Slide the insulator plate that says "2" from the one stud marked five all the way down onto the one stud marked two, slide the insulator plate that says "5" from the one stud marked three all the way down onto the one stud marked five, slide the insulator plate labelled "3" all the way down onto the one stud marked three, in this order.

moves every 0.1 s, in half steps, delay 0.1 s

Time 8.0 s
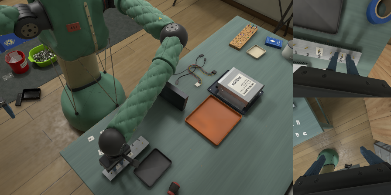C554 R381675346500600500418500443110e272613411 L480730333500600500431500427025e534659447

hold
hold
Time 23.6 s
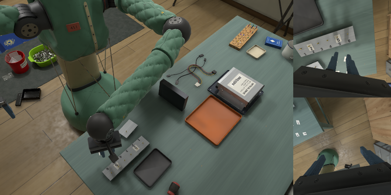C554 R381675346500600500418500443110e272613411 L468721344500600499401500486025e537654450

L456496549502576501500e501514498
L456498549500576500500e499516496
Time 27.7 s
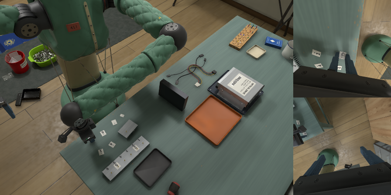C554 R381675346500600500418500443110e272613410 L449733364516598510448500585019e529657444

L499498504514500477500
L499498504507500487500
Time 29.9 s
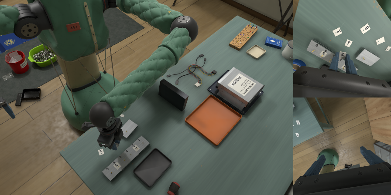C554 R381675346500600500418500443110e272613411 L481723350512599494543500590019e547657457

L551508480500546500500e508524502
L535508486498532499500
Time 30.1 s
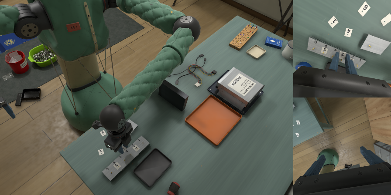C554 R381675346500600500418500443110e272613411 L488725347511599492559500580019e549659459

L520508493498518499500
R499496504 L509504498500508500500
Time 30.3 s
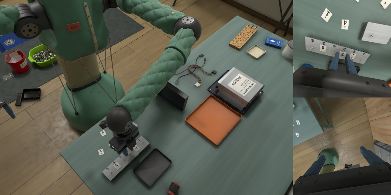C554 R381675346500600500418500443110e272613411 L491726345510599491567500574019e550660459

hold
hold
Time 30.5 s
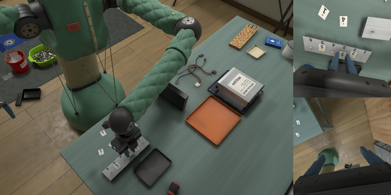C554 R381675346500600500418500443110e272613411 L492726345510599491569500572019e550660459

hold
L501498504499500498500
L500500506497500497500
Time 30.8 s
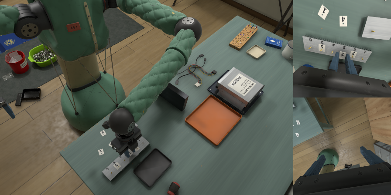C554 R381675346500600500418500443110e272613411 L492726345510599491569500573019e550660459

L501500504
L501500502
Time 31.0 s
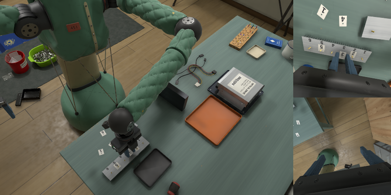C554 R381675346500600500418500443110e272613411 L492727345511599490569500573019e551660460

L501502502
L499504502
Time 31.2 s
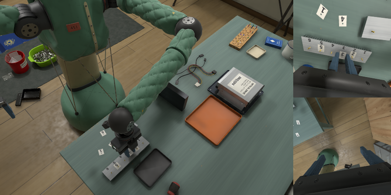C554 R381675346500600500418500443110e272613411 L492727345511599489569500573019e551660460

L499506502505500505500
L499506502510500511500
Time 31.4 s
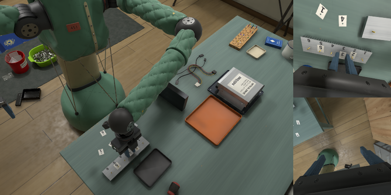C554 R381675346500600500418500443110e272613411 L492728345511599490569500573019e550661459

L501510502512500516500
L501510504514500516500
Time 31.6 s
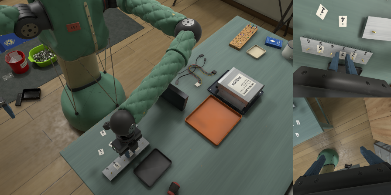C554 R381675346500600500418500443110e272613411 L492729345506600494569500573019e550664459

L501506504510500511500
hold
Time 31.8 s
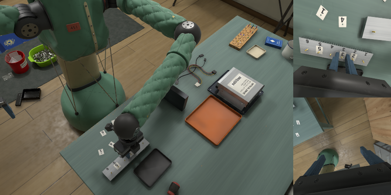C554 R381675346500600500418500443110e272613411 L492730345500600499569500573019e550666458

hold
hold
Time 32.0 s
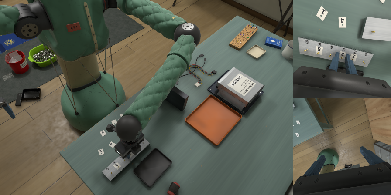C554 R381675346500600500418500443110e272613411 L492730345500600500569500573019e550666458

hold
L499496502502500501510
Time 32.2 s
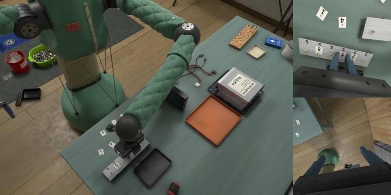C554 R381675346500600500418500443110e272613411 L492730345500600500569500573019e550666458

L499496502500500500506
hold
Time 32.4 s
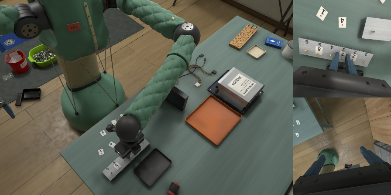C554 R381675346500600500418500443110e272613411 L492730345500600500569500572029e550666458

hold
hold
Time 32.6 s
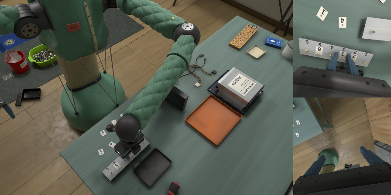C554 R381675346500600500418500443110e272613411 L492730345500600500569500573025e550666458

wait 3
L501482502
L501462502e488486491
